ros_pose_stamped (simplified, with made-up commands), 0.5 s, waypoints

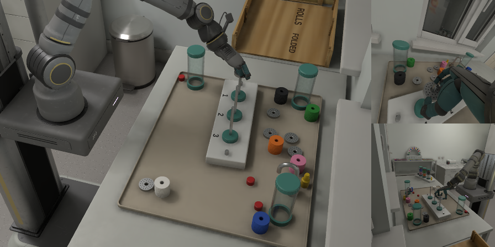R 548 231 129, 29 29 -91, 71 -71 0, 23, tips 13 15 91, 14 63 92, 5 38 55. Base. Camera 687 -839 969, -20 68 -70, 96 28 0
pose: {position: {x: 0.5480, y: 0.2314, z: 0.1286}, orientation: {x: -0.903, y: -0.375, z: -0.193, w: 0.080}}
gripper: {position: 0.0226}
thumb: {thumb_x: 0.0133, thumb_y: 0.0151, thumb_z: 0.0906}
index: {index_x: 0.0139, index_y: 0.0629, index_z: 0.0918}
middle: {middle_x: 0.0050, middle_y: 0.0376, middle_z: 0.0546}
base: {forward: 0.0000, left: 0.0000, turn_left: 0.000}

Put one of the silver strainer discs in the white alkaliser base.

pose: {position: {x: 0.5475, y: 0.2315, z: 0.0561}, orientation: {x: -0.903, y: -0.376, z: -0.193, w: 0.080}}
gripper: {position: 0.0201}
thumb: {thumb_x: 0.0133, thumb_y: 0.0161, thumb_z: 0.0906}
index: {index_x: 0.0139, index_y: 0.0619, index_z: 0.0918}
middle: {middle_x: 0.0051, middle_y: 0.0376, middle_z: 0.0547}
